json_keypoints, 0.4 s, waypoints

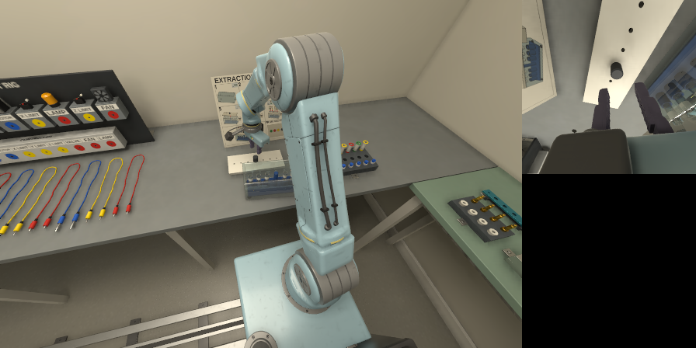R 548 55 98, 0 0 -100, -90 -43 0, 34. Base. Head -15 52. Camera 13 165 608, 60 -16 -79, -26 -97 0
{"arm": {"points": [547.3, 55.2, 218.2, 571.9, 66.8, 98.3, 523.3, 43.9, 98.2]}, "base": [0.0, 0.0, 0.000], "head": [-0.262, 0.906]}

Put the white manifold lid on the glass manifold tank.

{"arm": {"points": [544.2, 53.8, 153.6, 568.9, 65.4, 33.7, 520.4, 42.5, 33.5]}, "base": [0.0, 0.1, 0.000]}
